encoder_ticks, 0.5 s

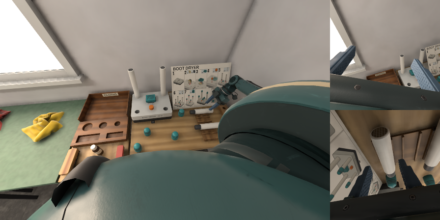R joints 1 63 -4 59 97 -77 -100, 365 -561 860, 21 42 -88, -91 41 -1, 52. L joints 69 39 -12 133 -115 88 9, 424 144 1418, 80 -57 -18, -59 -71 -38, 110. Torso joints 495. Base. Head -32 50. Camera 95 -40 1418, 54 -33 -77, -52 -85 0
2061,2768,2002,2723,3149,1175,914,52,2832,2488,1912,3562,741,3045,2155,110,495,0,0,2048,1688,2621

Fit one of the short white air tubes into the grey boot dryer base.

2066,2752,1992,2725,3135,1191,922,52,2832,2488,1912,3562,741,3045,2155,110,495,0,0,2048,1688,2621
